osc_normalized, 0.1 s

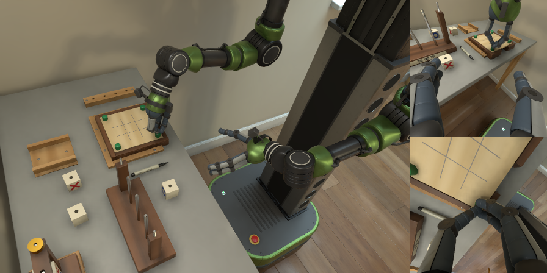R 494 -170 858, 2 0 -100, -84 -54 -1, 0, tips 0 -2 144, 12 4 146, -12 4 145. L 384 15 910, 69 -62 -37, -67 -74 0, 126, tips 0 75 145, 12 -74 147, -12 -74 147. Base. Camera 773 447 1619, -40 -52 -75, -86 50 11

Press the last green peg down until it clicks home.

[0.003, 0.000, 0.008, 0.000, 0.000, 0.000, 1.00, 0.000, 0.008, -0.002, 0.000, 0.000, 0.000, 0.000, 0.000, 0.000, 0.000, 0.000, 0.000, 0.000, 0.000, 0.000, -1.00, 0.000, 0.000, 0.000, 0.000, 0.000, 0.000, 0.000, 0.000, 0.000, 0.000, 0.000, 0.000]
